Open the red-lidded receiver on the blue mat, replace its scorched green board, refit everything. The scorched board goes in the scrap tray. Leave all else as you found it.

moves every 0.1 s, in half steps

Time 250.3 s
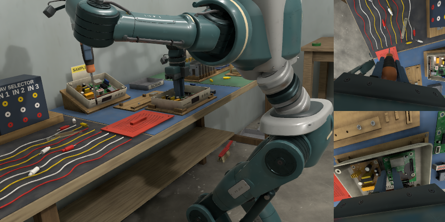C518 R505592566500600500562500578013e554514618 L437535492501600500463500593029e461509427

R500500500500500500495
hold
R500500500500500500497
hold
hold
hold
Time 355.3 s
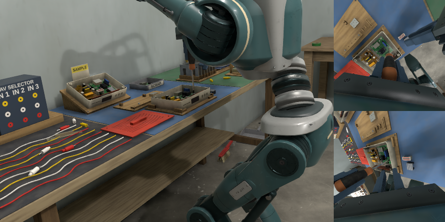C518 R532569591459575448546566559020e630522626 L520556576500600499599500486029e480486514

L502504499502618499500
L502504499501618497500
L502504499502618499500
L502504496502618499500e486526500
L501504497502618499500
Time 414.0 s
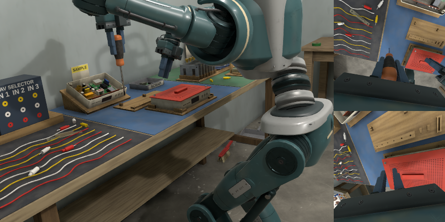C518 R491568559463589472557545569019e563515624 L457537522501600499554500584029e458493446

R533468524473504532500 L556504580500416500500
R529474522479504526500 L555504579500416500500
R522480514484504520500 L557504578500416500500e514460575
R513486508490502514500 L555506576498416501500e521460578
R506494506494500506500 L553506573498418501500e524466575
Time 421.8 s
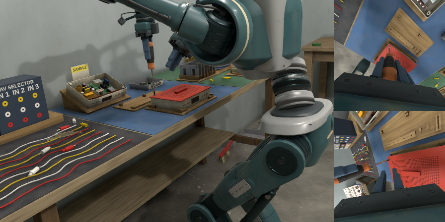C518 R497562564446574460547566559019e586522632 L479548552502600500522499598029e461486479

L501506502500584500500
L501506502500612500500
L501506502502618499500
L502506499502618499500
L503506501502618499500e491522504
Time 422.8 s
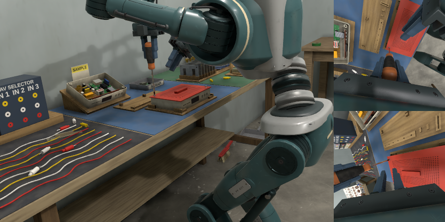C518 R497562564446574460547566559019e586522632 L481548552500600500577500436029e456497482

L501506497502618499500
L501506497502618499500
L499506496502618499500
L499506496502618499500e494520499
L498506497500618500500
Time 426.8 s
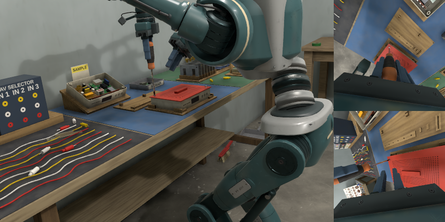C518 R497562564446574460547566559019e586522632 L479548552501600500522499597029e462485480

L500506500500584500500
L501506502500612500500e488524508
L501506502501616497500
L503506501502618499500
L503506501502618499500
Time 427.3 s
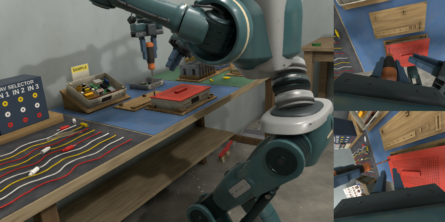C518 R497562564446574460547566559019e586522632 L480548552501600499587499549029e459491481

L502506499502618499500e492522503
L502506499501618497500
L503506498502618499500
L503506498502618499500
L501506497502618499500e493520500
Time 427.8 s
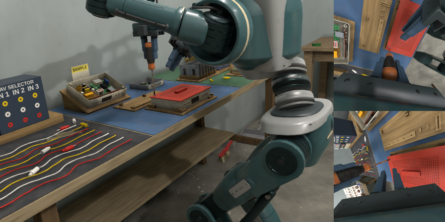C518 R497562564446574460547566559019e586522632 L481548552499600500577500436029e456496482

L501506497501618497500
L501506497502618499500
L501506497502618499500
L499506496502618499500e493520497
L498506497502618499500
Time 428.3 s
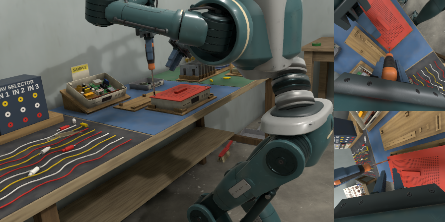C518 R497562564446574460547566559019e586522632 L481548552499600501489501401029e455501481

L498506497500618500500
L498506497500618500500
L496506498500620500500e495516496
L496506498499620498500
L497506499500618500500
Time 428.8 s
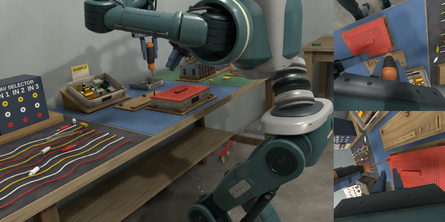C518 R497562564446574460547566559019e586522632 L480548551500600502403501476029e454506481

L497506499500610500500
L497506499499570498500
hold
hold
L499506498500502500500
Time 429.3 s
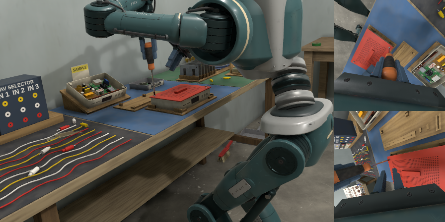C518 R497562564446574460547566559019e586522632 L480548551501600502404500527029e453509481

hold
hold
L500496500497482499500
L500488500497458499500
L502488499498426501500e504478499
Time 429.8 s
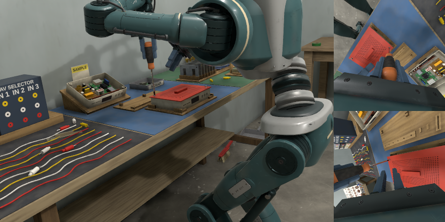C518 R497562564446574460547566559019e586522632 L480547551501600501401501512029e453508482

L503494501498398501500e504476495
L503498501498384501500
L503500501500382500500
L504500502500382500500
L501500502497382499500e506480501
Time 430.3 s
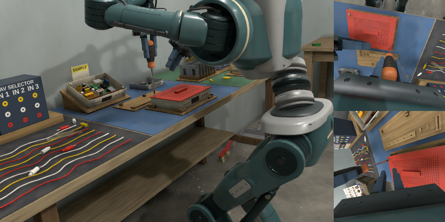C518 R497562564446574460547566559019e586522632 L481547551500600501440501420029e454503481

L501498504497382499500
L501498504498382501500
L501500502498382501500e507476500
L499500503498382501500
L499500503498382501500
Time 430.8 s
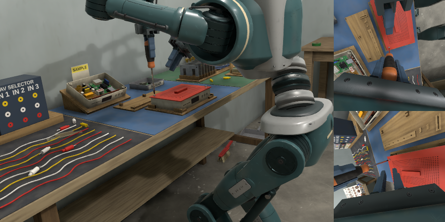C518 R497562564446574460547566559019e586521632 L481547552500600500546500411029e456497482

L498500501498382501500
L497498502498384501500e511474498
L497500502498384501500
L497500499498382501500
L497500499498382501500
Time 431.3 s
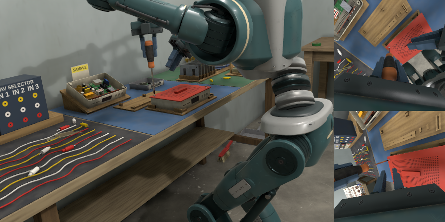C518 R497562564446574460547566559019e586522632 L480547552501600499600499492029e459491481

L497498499498382501500e511474495
L499498498498382501500
L499500498498382501500
L499502498498388501500
L499510498498412501500e511480498
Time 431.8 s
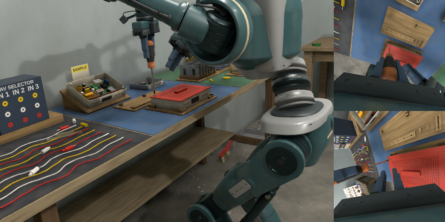C518 R497562564446574460547566559019e586522632 L480547552501600500551499586029e461485480

L499516498500450500500e506488498
L500512500500520500500
L501506502500584500500
L501506502501612497500
L501506502501618497500
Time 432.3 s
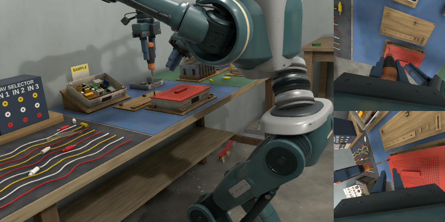C518 R497562564446574460547566559019e586522632 L480548552501600499567500574029e460487481

L503506501502618499500e488526503
L503506501502618499500
L502506499501618497500
L502506499501618497500e491524501
L503506498502618499500
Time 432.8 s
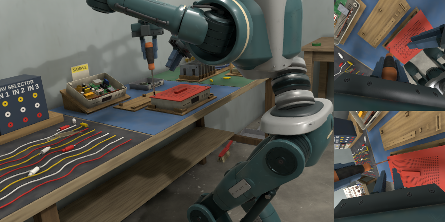C518 R497562564446574460547566559019e586522632 L480549552500600499597500474029e458493481

L503506498502618499500
L501506497501618497500
L501506497501618497500e492522498
L499506496502618499500
L499506496502618499500
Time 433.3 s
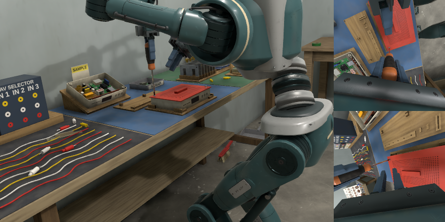C518 R497562564446574460547566559019e586522632 L481549552499600500532500405029e456499481

L498506497502618499500
L498506497500618500500e494518499
L498506497500618500500
L498506497502618499500
L496506498502620499500e494520499
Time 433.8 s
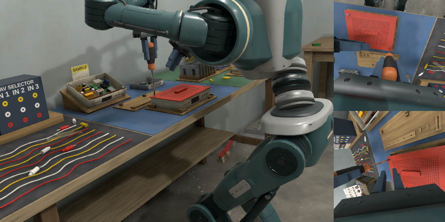C518 R497562564446574460547566559019e586522632 L481549551500600502423501436029e454504481

L497506499500620500500
L497506499500618500500
L496506501502610499500
L497506499501568497500
L497506499500526500500
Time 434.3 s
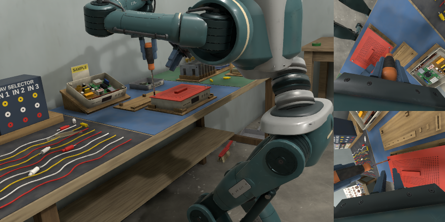C518 R497562564446574460547566559019e586522632 L480549551501600502403501525029e453508481

hold
hold
L500496500499482498500
L500488500499456498500e503482498
L502486499498424501500
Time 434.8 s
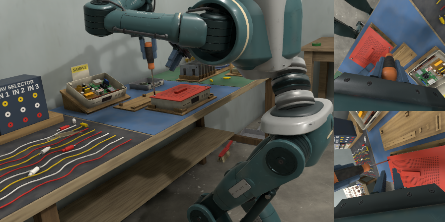C518 R497562564446574460547566559019e586522632 L480548551501600501402501518029e453507481

L503492501498398501500
L503500501498386501500
L501500502498382501500e504480499
L504500502498382501500
L504498502500382500500
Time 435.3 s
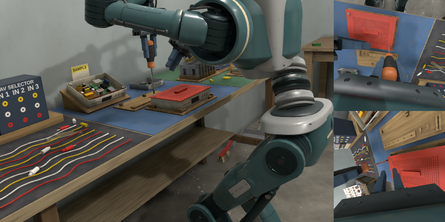C518 R497562564446574460547566559019e586521632 L480547551499600501432500427029e455501481

L501500502499382498500e506480498
L499500503497382499500
L501500504498382501500
L499498503498382501500e509476499
L498498501498382501500
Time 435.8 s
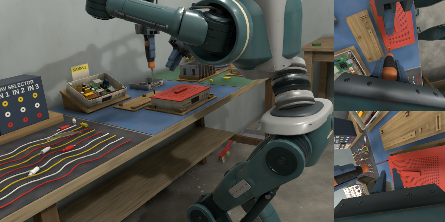C518 R497562564446574460547566559019e586522632 L481547552500600500546500411029e457496481

L497500502498382501500
L498500504498384501500
L498500501498384501500e511474498
L498498501498382501500
L497500499498382501500
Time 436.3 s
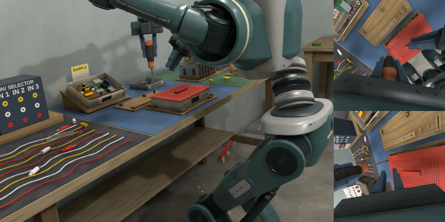C518 R497562564446574460547566559019e586522632 L480547552501600499600499503029e459490481

L497500499498382501500
L496498498498382501500e513472494
L498500497498382501500
L499502498498388501500
L499510498498414501500
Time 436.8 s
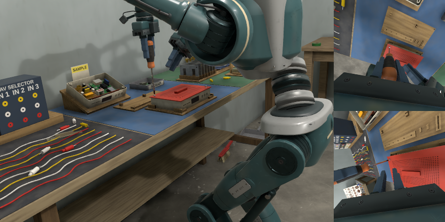C518 R497562564446574460547566559019e586522632 L479547552502600500542500591029e462483480

L499516498500450500500
L502512499500520500500
L501504502500584500500e492518506
L501506502502612499500
L501506502501616497500
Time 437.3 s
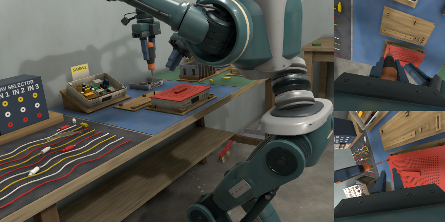C518 R497562564446574460547566559019e586522632 L480549552501600500567500574029e461486480

L503504501502618499500e487526506
L503504501502618499500
L503504501502618499500
L502504499501618497500e489524502
L502504499501618497500
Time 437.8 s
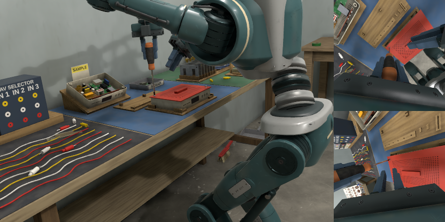C518 R497562564446574460547566559019e586522632 L480549552500600499597500474029e458492481

L503504498502618499500
L502504496502618499500
L501504497502618499500e493518497
L501504497502618499500
L499504496502618499500
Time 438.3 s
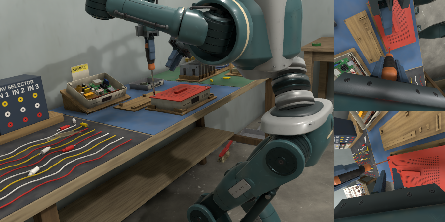C518 R497562564446574460547566559019e586522632 L481549552499600501521501402029e456497481

L498504497502618499500
L498504497500618500500
L499504498500618500500e494518499
L496504498502618499500
L496504498502618499500
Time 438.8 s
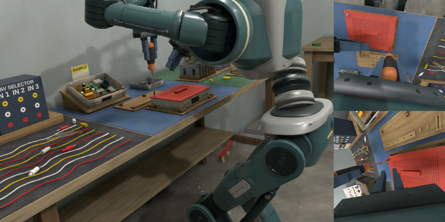C518 R497562564446574460547566559019e586522632 L481549551500600501430501428029e454503481

L496506498502618499500e496518501
L497504499500618500500
L497504499500610500500
L497504499500570500500
L497504499500526500500
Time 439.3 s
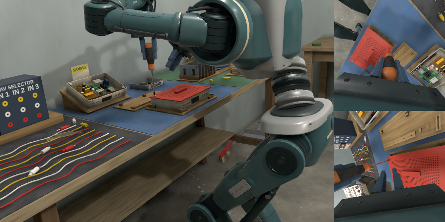C518 R497562564446574460547566559019e586522632 L480549551501600502403500526029e453507481

hold
hold
L500496500500482500500
L500488500500458500500
L502488499498430501500e504480499
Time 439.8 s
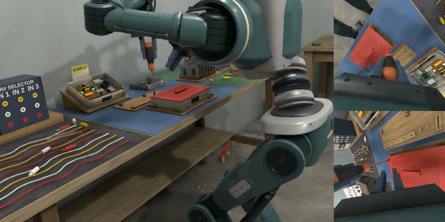C518 R497562564446574460547566559019e586522632 L480548551501600502401500512029e453507481

L503494501497404499500e505476497
L503498501499392498500
L501498502498392501500
L501500502498392501500
L504500502498390501500e504482499
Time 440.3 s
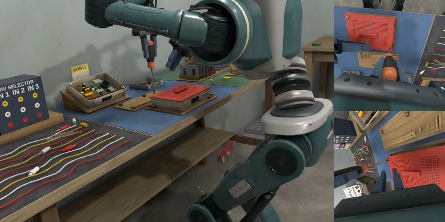C518 R497562564446574460547566559019e586522632 L481547551500600501434501425029e455502481

L501500502500390500500
L501498502500390500500e507478500
L499500503497390499500
L501500504498392501500
L499500503498392501500e507480500
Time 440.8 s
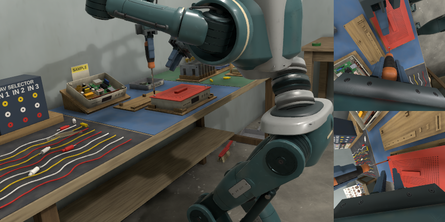C518 R497562564446574460547566559019e586522632 L481547552500600500532500405029e456496481

L498498501498390501500
L498498501498390501500
L498502501500396500500e509478499
L498510501500418500500
L500516500500452500500
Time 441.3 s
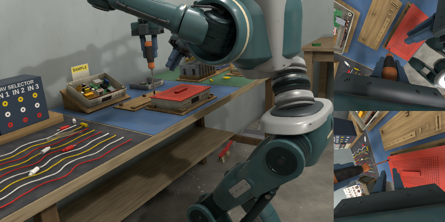C518 R497562564446574460547566559019e586521632 L480548552500600499596499471029e458491481

L500512500500516500500
L502506499500576500500
L502506499500604500500
L501506497502608499500e493520500
L501506497502608499500
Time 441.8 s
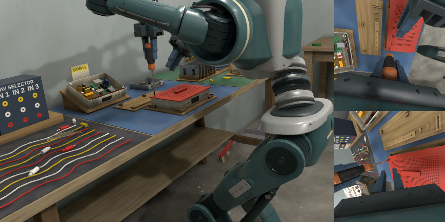C518 R497562564446574460547566559019e586522632 L481549552499600500563500422029e457495481

L501506497502610499500
L501506497502610499500
L501506497502604499500e493518497
L499506498500566500500
L499506498500526500500
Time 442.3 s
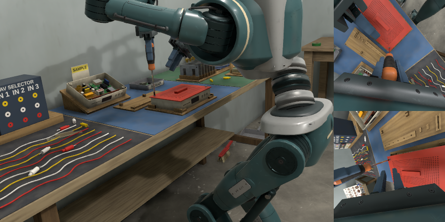C518 R497562564446574460547566559019e586522632 L481549552499600501483501402029e455499481

hold
hold
R519500511498498497500 L500504500499500498500
R539500522497494495500 L500502500499494498500
R553500529494492494500 L500492500
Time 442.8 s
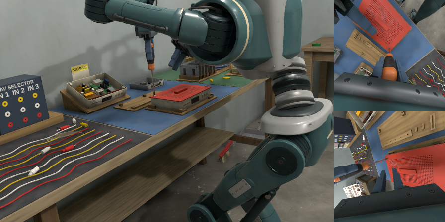C518 R501562566448575458547566559019e591522632 L481549552500600501483501401029e455499481

R561500534493490493500 L502478499500492500500
R562498536494490492500 L505462504498458501500
R564498534494490492500 L516458509498420501500
R564500534493490493500 L544470519498402501500e525456527
R562500536492492491500 L571486527498400501500e533454543
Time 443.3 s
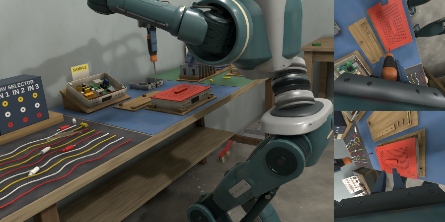C518 R517562575457575450547566559019e612524632 L484541553500600500525500403029e459492484

R563500537493492490500 L572494529498400501500e533460543
R563500537494490492500 L562498524500398500500e532464537
R562498536494490492500 L555500521500398500500e533464531
R561498534494490492500 L555498521500398500500e537464531
R549500527496492493500 L553498522500398500500e540464528
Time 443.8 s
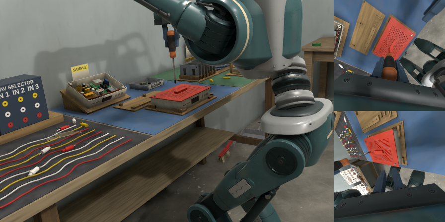C518 R536561586468574441546566559019e628523627 L503540560500600499597500474029e469481494

R535500520497494495500 L552498521497398499500e544464526
R519500511 L553498518497400499500e547464527
R505500504499500498500 L554500519498400501500e550462524
L554500519500398500500
L553498518500398500500
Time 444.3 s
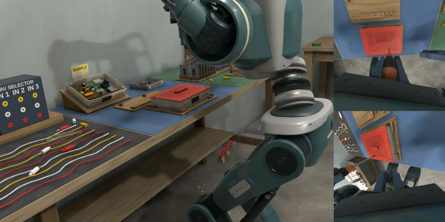C518 R541561589471574439547566559019e632523626 L516540566501600499582500557029e482471502

L549498516498400501500
L546500515498400501500
L539504512498398501500
L532506508498398501500
L522510504500400500500e559472499
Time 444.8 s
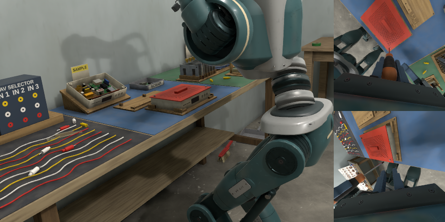C518 R541561589471574439547566559019e632523626 L529541569501600500499500600029e498462505

L514510503500406500500e554476495
L507506500499442498500e532486498
R500500500 L502502499499480498500
hold
hold
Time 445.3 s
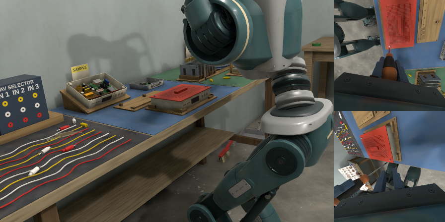C518 R541561589471574439547566559019e632523626 L531542570502600501447500585029e506459505

L500510500
L499518498
L499522498
L500520500
L500518500
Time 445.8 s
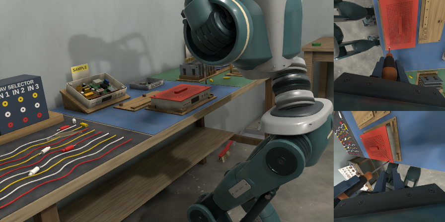C518 R541561589471574439547566559019e632523626 L531547570502600501447500585029e506460506

L500514500
hold
hold
L501506502501550502500
L501506502503600501500
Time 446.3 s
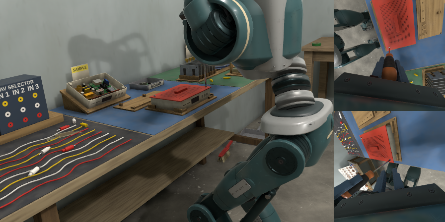C518 R541561589471574439547566559019e632523626 L531548570501600501471500596029e504461507

L499506503502616499500
L499504503502618499500
L499504503502620499500
L499504503501620497500
L501504502502618499500
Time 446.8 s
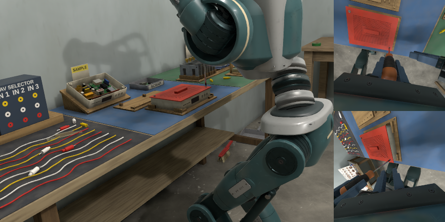C518 R541561589471574439547566559019e632523626 L531548571501600499573500568029e491471511

L503504501502618499500
L503504501502620499500
L501504502501620497500
L502504499501618497500e479536512
L502504499502618499500
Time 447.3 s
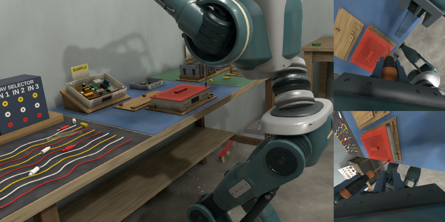C518 R541561589471574439547566559019e632523626 L532548571500600499597499475029e484482515

L503504498502620499500
L501504497502620499500
L501504497502620499500
L501504497502620499500e486530507
L498504497502618499500
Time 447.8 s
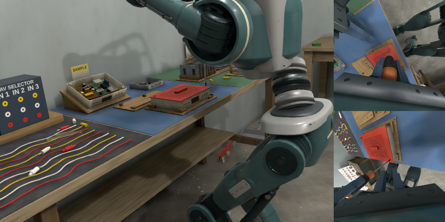C518 R541561589471574439547566559019e632523626 L533548570499600501508501400029e480491517

L498504497502618499500
L498504497502620499500
L499504498500620500500
L497504499500618500500
L496502498502618499500
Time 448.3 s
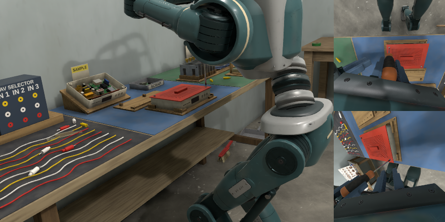C518 R541561589471574439547566559019e632523626 L532548569500600501414500449029e477499519

L496504498502620499500e491524501
L496504501502620499500
L496502501502618499500
L496502501502610499500
L498502501500570500500
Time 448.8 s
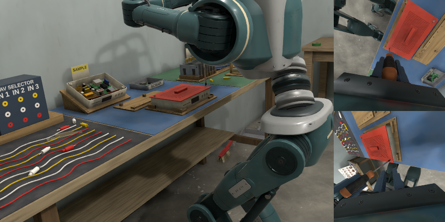C518 R541561589471574439547566559019e632523626 L531549569502600501413501549029e475506520

hold
L500502500500504500500
hold
L499502498500498500500
L500494500500482500500
